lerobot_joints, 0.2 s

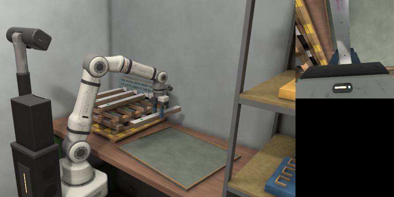R joints 22 10 99 -1 71 -13, 495 -176 158, -1 -1 -100, -16 -99 1, 34. Torso joints 313. Base. Camera -692 -918 694, 79 54 -30, 57 -82 2
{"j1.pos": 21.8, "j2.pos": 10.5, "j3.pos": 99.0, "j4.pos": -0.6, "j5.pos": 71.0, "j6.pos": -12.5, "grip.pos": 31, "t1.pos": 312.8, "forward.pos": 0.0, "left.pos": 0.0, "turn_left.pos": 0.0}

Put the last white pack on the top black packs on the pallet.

{"j1.pos": 15.6, "j2.pos": 9.5, "j3.pos": 98.5, "j4.pos": 0.2, "j5.pos": 72.2, "j6.pos": -7.3, "grip.pos": 0, "t1.pos": 312.9, "forward.pos": -0.2, "left.pos": 0.0, "turn_left.pos": 0.0}
